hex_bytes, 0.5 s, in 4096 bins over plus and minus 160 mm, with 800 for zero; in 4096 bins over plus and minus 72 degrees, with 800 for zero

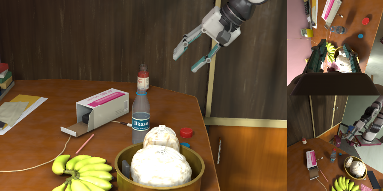R 124 347 1076, -60 77 21, 79 61 1, 51. Camera 632, 1 39 92, 100 -2 0

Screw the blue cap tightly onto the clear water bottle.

8498818FA7FD82665792F
